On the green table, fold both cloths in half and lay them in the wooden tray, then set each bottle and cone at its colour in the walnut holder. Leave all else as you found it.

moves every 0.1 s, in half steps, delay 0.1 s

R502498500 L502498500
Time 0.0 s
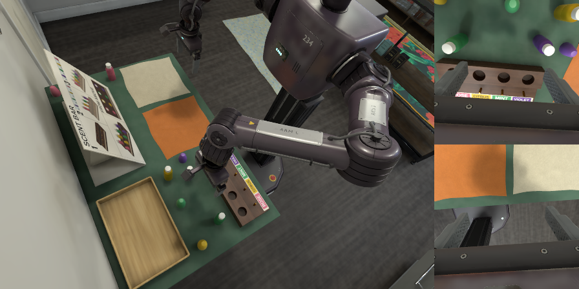C560 R489674433500600500447500585110e503572500 L513689320500600500447500585110e581596302

R502494500 L502494502
R502486502e497486494 L502486502e496488501
R502472502e497472494 L504474501e496474501
R504462501e497462494 L504462499e496464501
R504452501e499456496 L504452499e496460503
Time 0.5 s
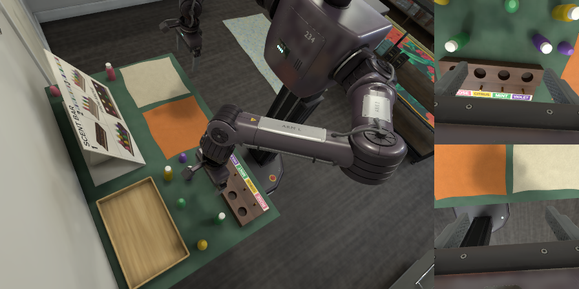C560 R489670433500600500447500585110e504569500 L513685320500600500447500585110e581593302

R502446500e502454498 L502446500e496456503
R502454500e499458494 L502454502e496460503
R502462502e497460494 L502462502e494464503
R502462502e497460494 L502462500e494462503
R502458500e497460494 L502460500e496462503
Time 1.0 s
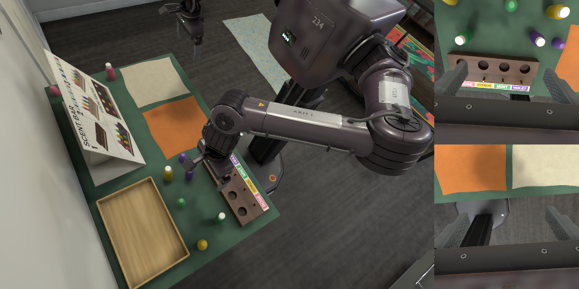C560 R489657433500600500447500585110e504557500 L513672320500600500447500585110e581581302

R502460500e495460495 L502462500e496464501
R502460502e495458495 L502460500e496462501
R504458501e497456494 L502456502e496460503
R504458499e497458494 L502456502e496460503
R502460500e497460492 L504460501e496462503
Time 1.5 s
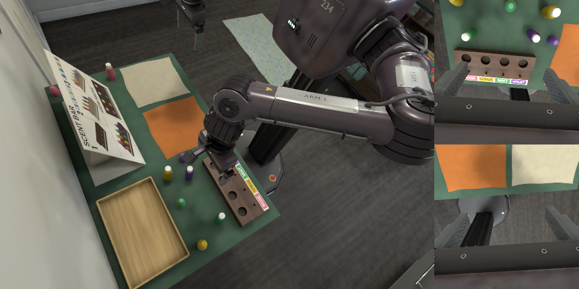C560 R489646433500600500447500585110e504546500 L513661320500600500447500585110e581570302

R502462502e497460494 L504464499e496464501
R502464502e495460493 L502466500e494466501
R502472500e490462492 L502472500e492466501
R502484500e492476491 L502482502e494478501
hold
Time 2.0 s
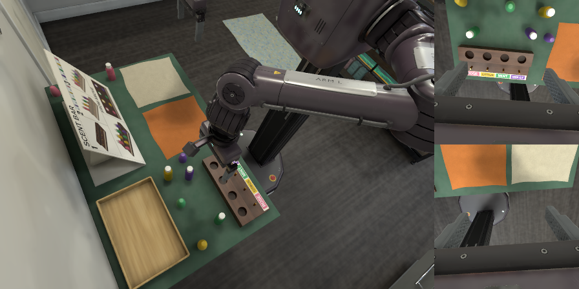C560 R489637433500600500447500585110e504536500 L513652320500600500447500585110e581559302

hold
hold
R504496501
L504498499
R500502502498502500460 L507496503500502500460
R496512503496504501460 L516492509500506502460
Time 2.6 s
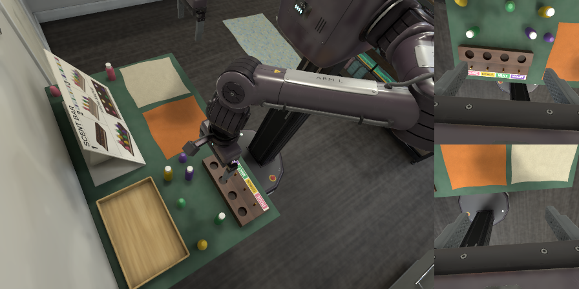C560 R489637433500600500447500585110e503535500 L513652320500600500447500585110e581559302

R489528506490506504460 L530486519503512504460
R478550512483510507500 L548478532505520505500
R468566516477514508460 L564470544505526505500
R461580519473518509460 L578464553505532505460e562486483
R461580519471518509460 L576466554505532507460e564490485
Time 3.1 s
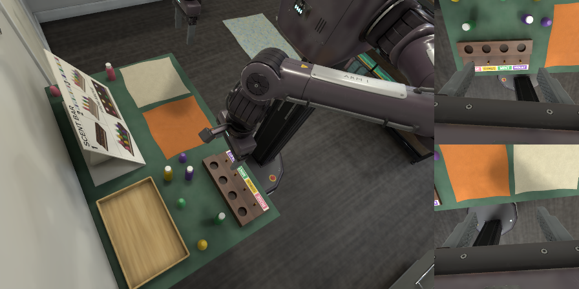C560 R483648435496599488454509589079e503546509 L523648327497600503461496592083e591557298

R467570518475516508464 L567472545505528505464e555496488
R474560513479514506500e524562534 L557476537505524503500e543498492
R479558508481516505500e512516512 L554484531505524503500e540500495
R486562502483520507500e508518509 L555498525505530505500
R505564491485526505500 L553518513503536504500
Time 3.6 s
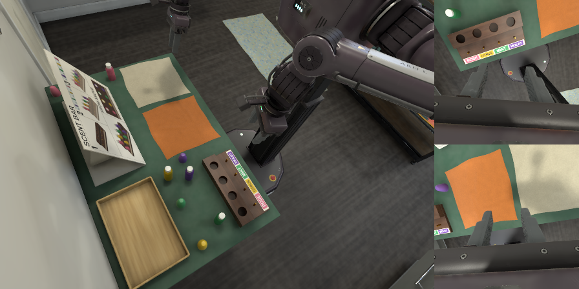C560 R474668439487593467468528591034e510566522 L540640339492599508487491599046e607556295

R528558477488532500500 L540544497498536502500
R549552467492534499500 L528566483496536503500
R560546459495536497500 L520578472496536503500
R563542455497536496500 L517584469496536503500
R563542453497536496500 L513586469494536503500e491526497
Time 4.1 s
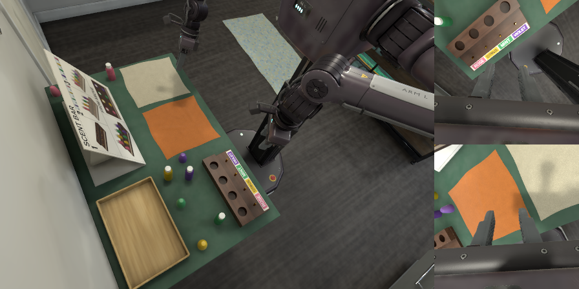C560 R482684432476590464495536593034e516590525 L550654338493599510522492597034e614563293

R563542455497536496500 L508584478494538501500e479534498
R557538456499536494500 L497582496494538501500e459542499
R549532455501534492500 L482580515494536501500e433536501
R538526453504532487500e544596440 L469578532492536499500e403530513
R528520450507532484500 L463578545491536497500e386534524
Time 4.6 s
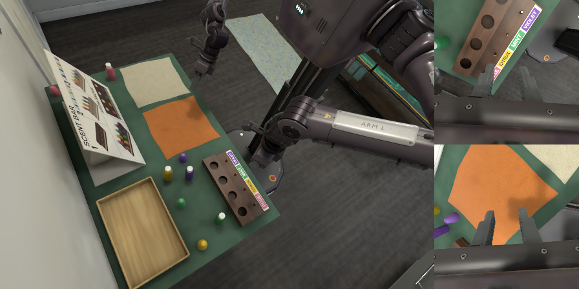C560 R498695419470591472529537588034e527618518 L549678334495600507554496584034e606573292

R518512450509528482500 L462574549493532497500
R516506451509526482500 L465566545493530497500
R518506452509526482500 L474552537494526499500
R520504450509526482500 L481540530496520499500
R521506446509528480500e576534365 L487524519498512500500
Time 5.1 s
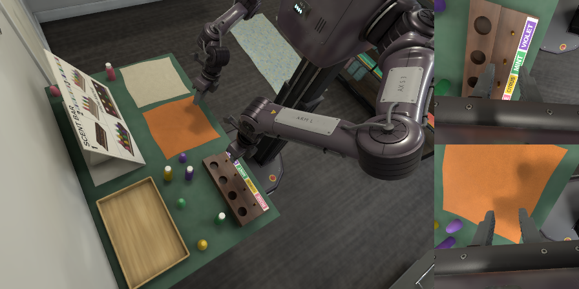C560 R503699405480597487557523579034e547646488 L539698346500600501577499563034e579583301

R521506444508528478500e552514390 L493512509
R520506450509526480500e523504413 L499504504500502500500
R517504456507524484500e504500430
R511502470506516489500e496500452
R507500483503510493500
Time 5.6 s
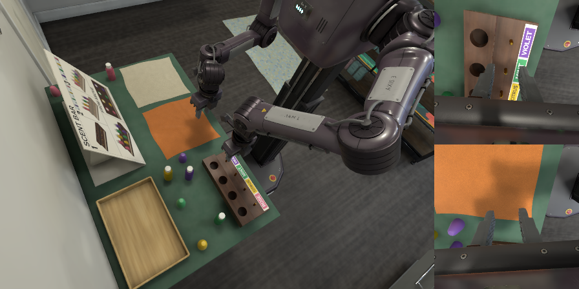C560 R508701391497600498578504562034e560650460 L537702348500600500581500559034e575586304

R505498493
R502498500
R500498502500500500500
hold
hold
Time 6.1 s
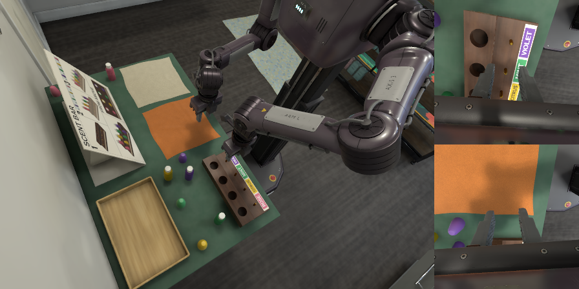C560 R508701388500600500581500559034e560650456 L537701349500600500581500559034e575586304

hold
hold
hold
R503498506 L503496504
hold
hold
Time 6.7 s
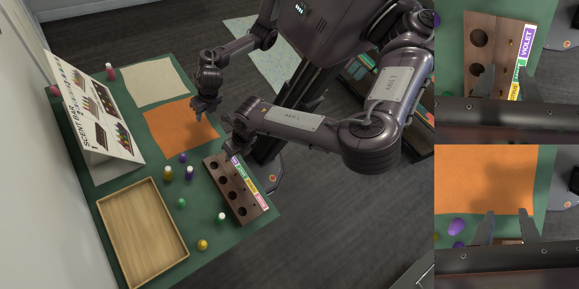C560 R509701389500600500581500559034e560650456 L537701349500600500581500559034e575586304

R500500502
hold
B502497499
B507488495
B513474490
L493500507 B519462486
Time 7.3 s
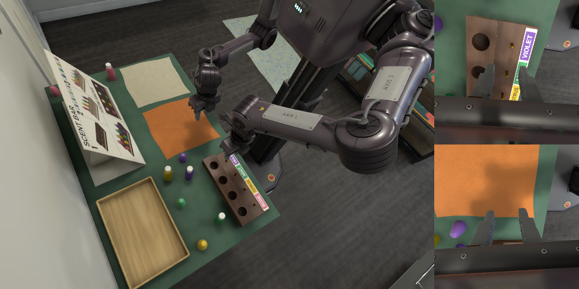C560 R506701391499600501581500558034e558650458 L534701350500600501582500558034e572586305

B524454483
B526452482
B524455483
B519463486
B513475490
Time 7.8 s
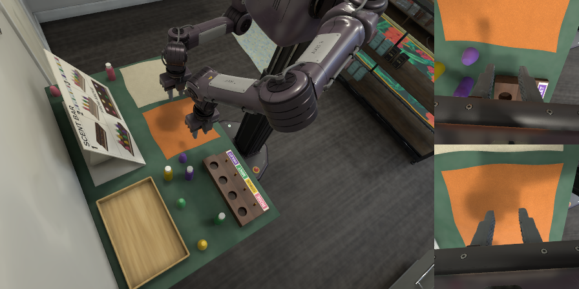C560 R478702413500600500585500553034e537650474 L503701371501600500585499552034e541586321

B505489496
R509496494
hold
hold
hold
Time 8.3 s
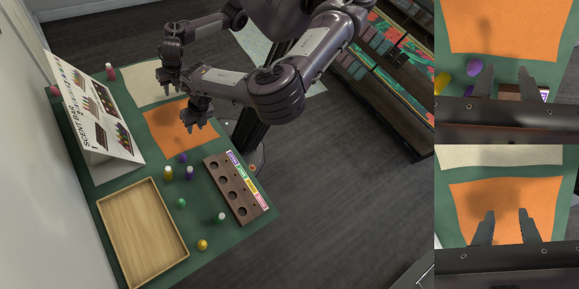C560 R476701416500600500585500552034e532650480 L501701373500600500586500552034e534586326

hold
hold
hold
hold
hold
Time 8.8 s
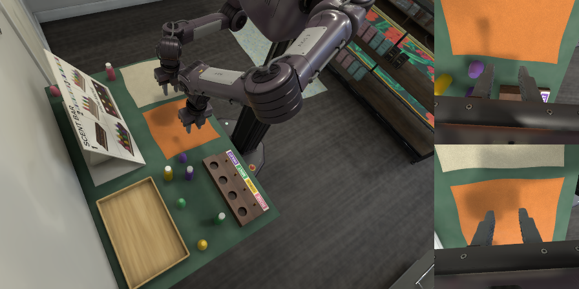C560 R474701417500600500586500552034e532650479 L500701374500600500586500551034e533586326

R502512502 L504512499
R499530504 L502528502
R499552504 L500552502
R500570502 L498572502e497554517
R501582504 L502582502e503566520
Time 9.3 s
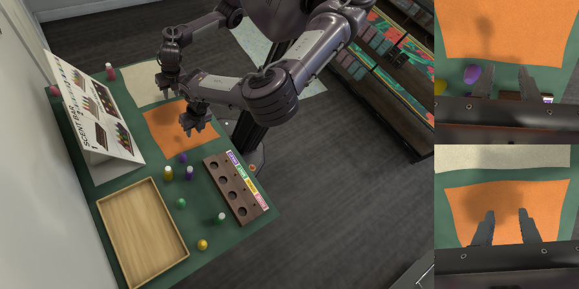C560 R475710416500600501585500552034e528650483 L500710374500600500586499551034e533590327

R500582502e462496527 L502580502
R502568502 L502566502
R504548501 L502548502
R502526502 L502526500
R500510502498500500489 L502510502498498500489
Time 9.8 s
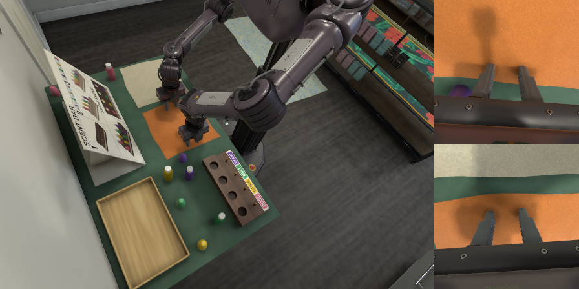C560 R475728417500600501586500552034e518650490 L500728374500600500586500551034e532604333

R500506502 L502508500
R500506502500500500490 L502508500500500500490
R500508502 L502510500
R500508500500500500490
R500508502500500500490
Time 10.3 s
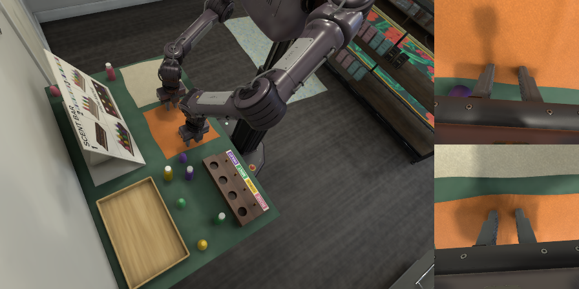C560 R475728417500600500586500552025e517649490 L500728374500600500586500552034e532605334

R500506502500500500490
R500506502500500500490 L502508500500500500490
R500504502500500500490 L502506500500500500490
R502504502500500500492 L502506500500500500490
R502504502500500500493
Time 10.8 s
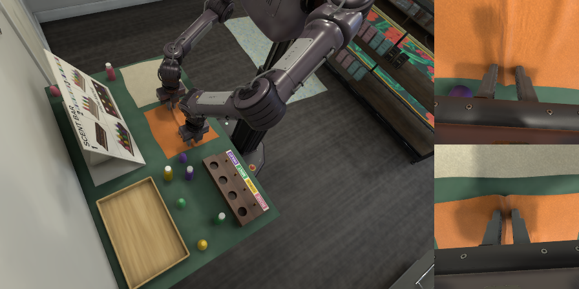C560 R474728417500600500586500552007e518650490 L500728374500600500586500552022e532605334

L504506501500500500491
R503504504500500500495 L504506501500500500491
hold
hold
R502500502 L504502499
R502498502 L504500499
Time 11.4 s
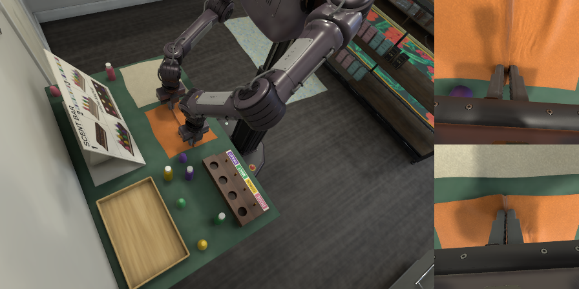C560 R474728417500600500586500551002e518650490 L500728374500600500586500552008e532605334

L504498501500500500495
hold
hold
R502498502
R502496502 L502498500
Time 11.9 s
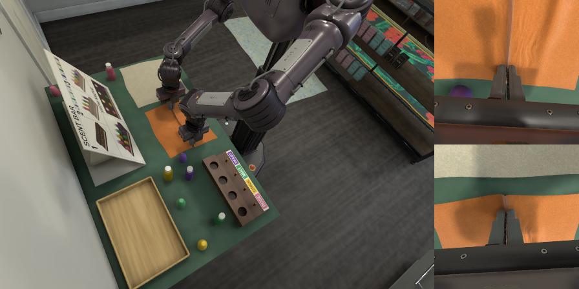C560 R474728417500600500586500551002e518650490 L500728374500600500586500552002e533604333

R502484502 L502486500
R502468502 L502468500
R502444502 L500444500
R502424502 L502424502e502452477
R500412500 L502410502
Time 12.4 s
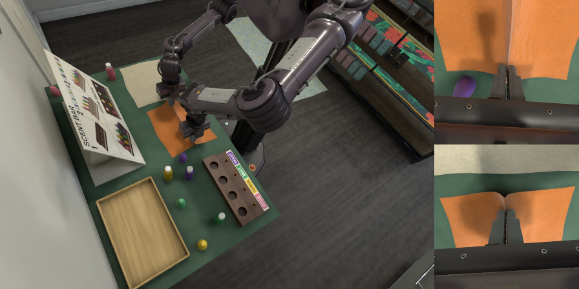C560 R475719417500600500586500552002e522650490 L500719374500600500586500552002e534600330

R500406502500500502500 L502406502498500502500
R505406505497500507500 L504406501495500507500
R512408508492500514500e538498495 L509408507492500512500e515450479
R528410520491502518500e543496523 L525408518491502516500e511452484
R544412531489502520500e545492551 L542412529489502518500e507460491
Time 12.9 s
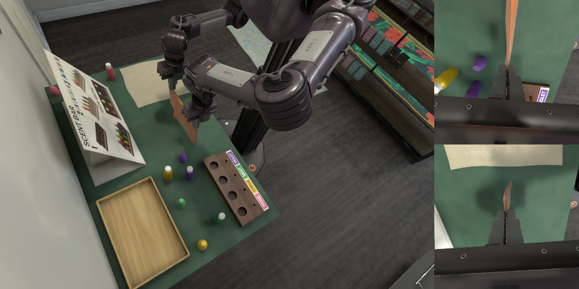C560 R476693418492600495586509551002e535650485 L502693375492600496585509551002e537586323

R557418539489502520500 L553418535487502519500e494472499
R562428542489502518500 L557426539487502519500e474480515
R555446537490502514500 L551444534491502516500e462480525
R541464527493502509500e493482566 L537464526492500512500e453478535
R523482514497500505500e485484541 L520482513e462478529
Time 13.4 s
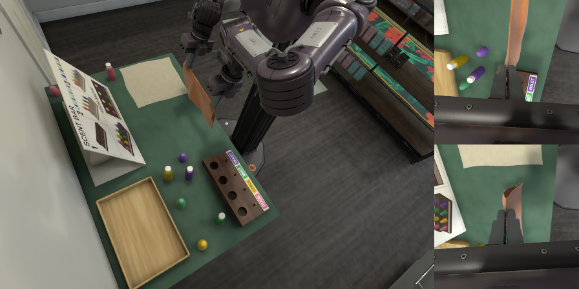C560 R491673427476596486583528548002e544647504 L516674384476596487583528548002e534577325

Re491492516 L507496505e480482516
R502504500500500500500 Le493492507
Re498502498
hold
hold
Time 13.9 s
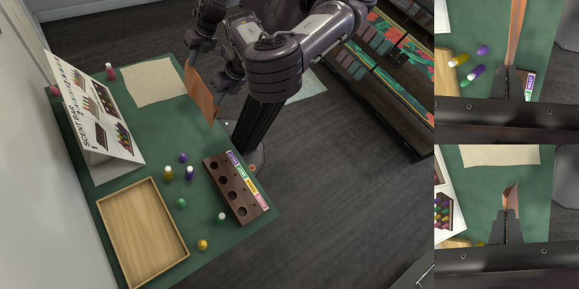C560 R492672428475596485583529547002e542645511 L517673384475596486583529548002e529574329

L502498502
B501502500
B503508501
B506517502
R503498495 B509527503
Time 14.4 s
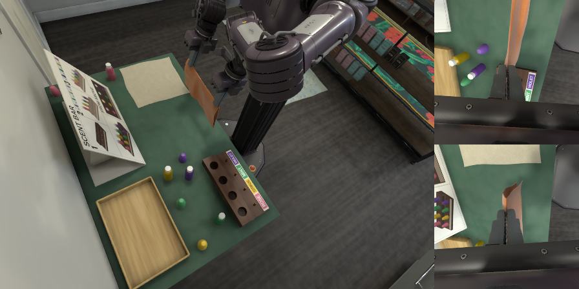C560 R493672427475596485583530547002e543645509 L517672383475596485583529548002e529574327

B512536504
B515543505
B517549506
B519554506
B520558506
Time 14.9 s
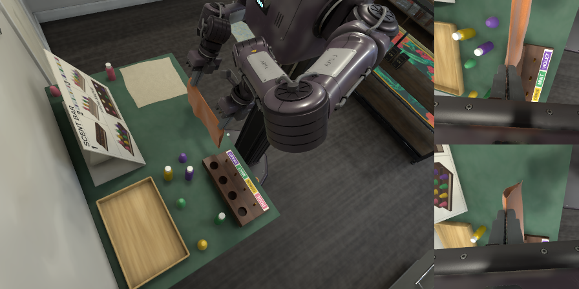C560 R497672400475596485582529549002e544645486 L522672357475596485582529550002e535574305

B520559506
B520559507
B520558507
B519555506
B517550506
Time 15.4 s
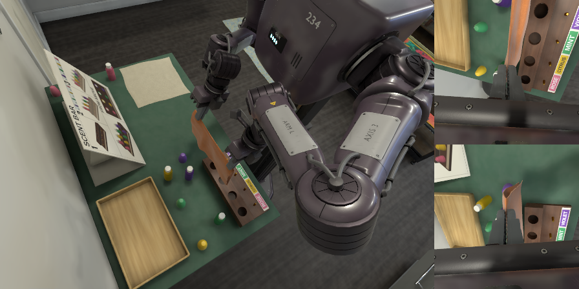C560 R503672364475596484581529551002e549645452 L529672322475596485581529552002e542574270

B515545505
B513538504
B510529503
B507520503
B504511502
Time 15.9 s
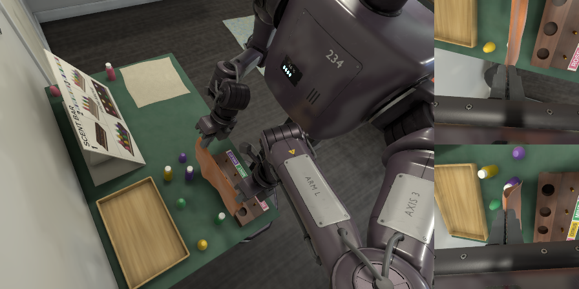C560 R508672340475596484580529552002e552645427 L535673298476596484580529553002e549574246

L499498506498500500500
hold
hold
hold
hold
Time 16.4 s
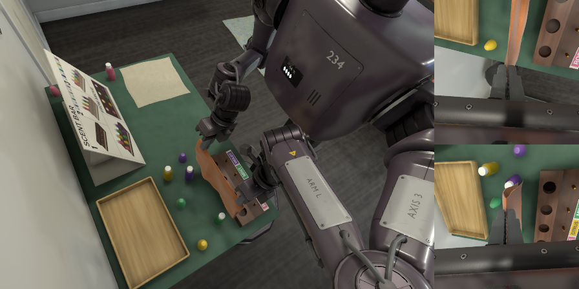C560 R508672340476596483580530552002e552645425 L535672298476596484580529553002e549574243

hold
hold
hold
hold
hold
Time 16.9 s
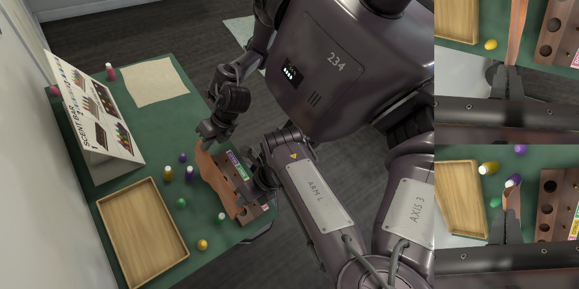C560 R508672339476596484580529553002e552645424 L535672297476596484580529553002e550574242

hold
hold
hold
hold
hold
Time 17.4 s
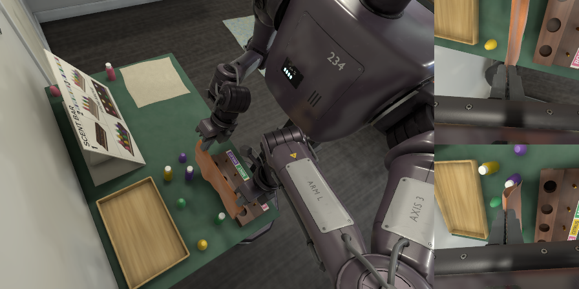C560 R508672339476596484580529553002e552645424 L535672297476596484580529553002e550574242

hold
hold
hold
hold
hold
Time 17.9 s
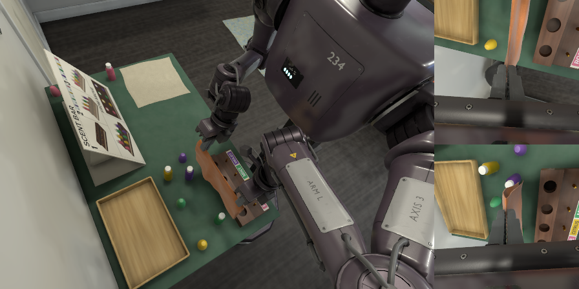C560 R508672339476596484580529553002e552645424 L535672297476596484580529553002e550574242

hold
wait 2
R491498495 L489498496
R475498486 L473498486
R450500472 L450500472
R430500461 L430500459
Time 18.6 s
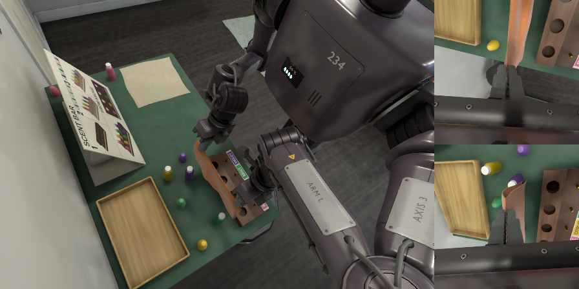C560 R505672338476596484580529553002e553646421 L532672296476596484580529553002e551573241

R421498455500502502500 L421500453500502500500e529484483
R417498454 L417498454e519486491
R415498456e454510421 L415498456e511492494
R418498457500502500500 L417496456e506498497
R417496456e433494443 L417498454500502502500e494496503
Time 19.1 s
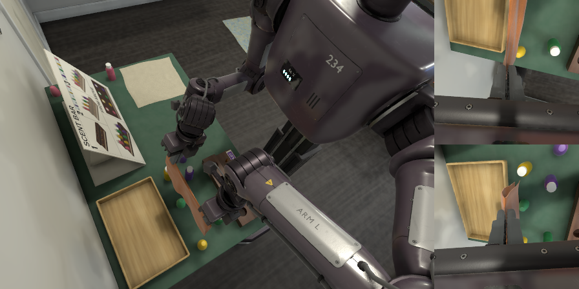C560 R483672325475596484580529552002e545651399 L510673283476596484580529552002e557571237

R417502456e430500445 L417504454e485500509
R417514456498502502500e424494458 L417514454e478510514
R417526456 L417526454e469520518
R419546457e448484493 L419546457498502500500e462530525
R422558459e411476491 L422556459e457538532
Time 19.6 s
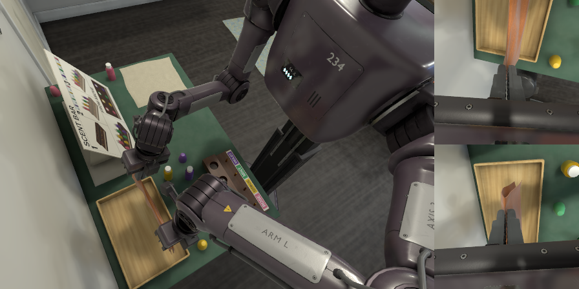C560 R460675312475596485581529551002e525648386 L486676269476596485581529552002e553572240

R414570458e393464482 L426560460e456544538
R421564463e411458477 L426560460e455548544
R436554469498502500500 L435554467500502502500e457544546
R451542476 L453542476e466544540
R478534492 L480534491e477536530
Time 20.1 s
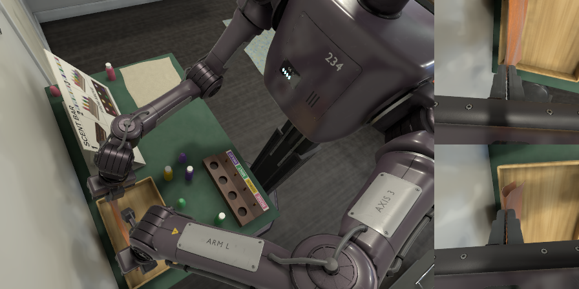C560 R439692300476596485582529550002e504639381 L464692258475596485582529550002e541583250

R503532508 L507534505
R521536517 L520534513
R530538519 L529536517
R532538521 L534538520
R534538522 L538540522
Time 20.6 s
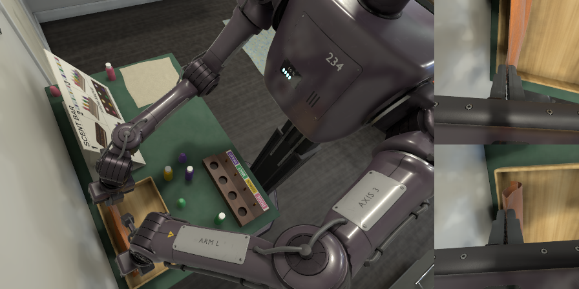C560 R439702301475596484581530550002e503639383 L465702258475596485581530550002e540590253

R537540524 L536538522
R539538524 L539538524
R539538526 L541536523
R539538524 L541536523
R539538524e506504523 L539538524
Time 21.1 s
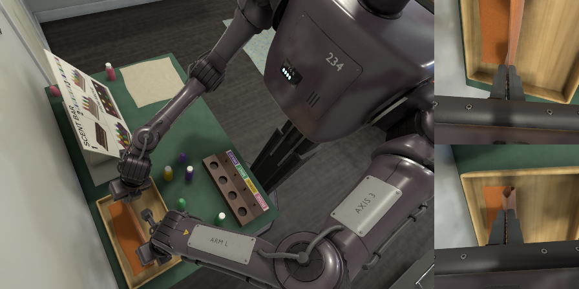C560 R449713307475596484582530550002e508644391 L475713264475596485581530550002e543596252

R537536524 L537538524e514532502
R532532523 L534532522e514532502
R529528517 L529526517
R518516511 L518516511
R509508507 L511508504
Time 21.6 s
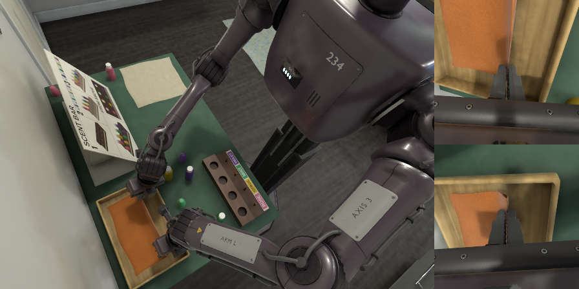C560 R458723313475596484581530550002e511645398 L484723270475596485581530550002e547603252

L504502501
R502500502
hold
hold
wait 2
R500498502500500500520 L502496500500500500520
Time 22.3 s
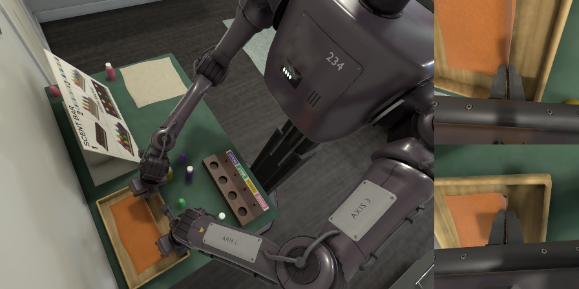C560 R459724313475596484582530550002e511645399 L485724271475596485582529550002e547603252

R500496502
L500496502
R502494502 L500494502
R502492502 L500492502
R502490502 L502490502
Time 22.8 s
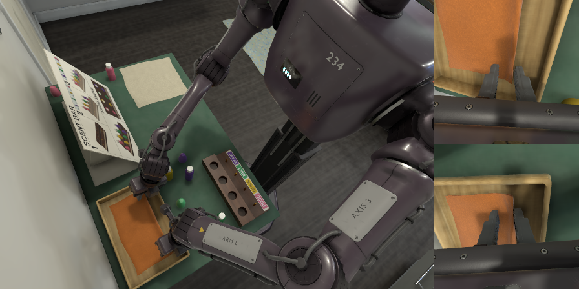C560 R459723313475596484582529550022e511645399 L485724270475596485582529550022e547603252

R505480503 L507480503
R511466506 L511466506
R520440511 L518440511
R529418515 L527418516e513452469
R547420524503502495500 L543418523501500496500
